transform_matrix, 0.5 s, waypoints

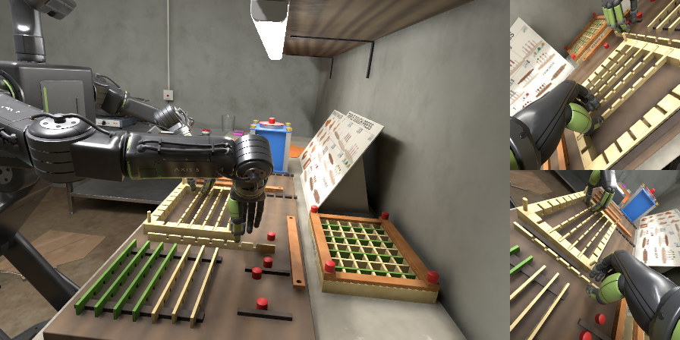R 593 -182 906, -1 0 -100, -13 99 0, 18, tips 15 30 124, 21 63 125, 4 63 125, -13 63 122, -28 65 109. L 447 59 910, 3 -1 -100, -98 22 -3, 18, tips 15 -30 124, 21 -64 126, 5 -63 125, -13 -61 121, -27 -62 109. Base. Camera 658 -793 1232, -6 96 -28, 99 8 7
right matrix: -0.992 -0.126 -0.007 0.593 -0.126 0.992 0.003 -0.182 0.006 0.003 -1.000 0.906; gripper: 0.018; thumb: 0.015 0.030 0.124; index: 0.021 0.063 0.125; middle: 0.004 0.063 0.125; ring: -0.013 0.063 0.122; little: -0.028 0.065 0.109
left matrix: -0.219 -0.975 0.032 0.447 -0.976 0.219 -0.009 0.059 0.001 -0.033 -0.999 0.910; gripper: 0.018; thumb: 0.015 -0.030 0.124; index: 0.021 -0.064 0.126; middle: 0.005 -0.063 0.125; ring: -0.013 -0.061 0.121; little: -0.027 -0.062 0.109
base: 0.000 0.000 0.000

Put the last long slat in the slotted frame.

right matrix: -0.991 -0.132 -0.001 0.599 -0.132 0.991 -0.002 -0.173 0.001 -0.002 -1.000 0.901; thumb: 0.015 0.031 0.124; index: 0.021 0.063 0.126; middle: 0.004 0.064 0.125; ring: -0.013 0.064 0.122
left matrix: -0.704 -0.710 0.006 0.465 -0.710 0.704 -0.007 0.161 0.000 -0.009 -1.000 0.928; gripper: 0.017; thumb: 0.015 -0.031 0.124; index: 0.021 -0.063 0.126; ring: -0.013 -0.063 0.121; little: -0.027 -0.065 0.109
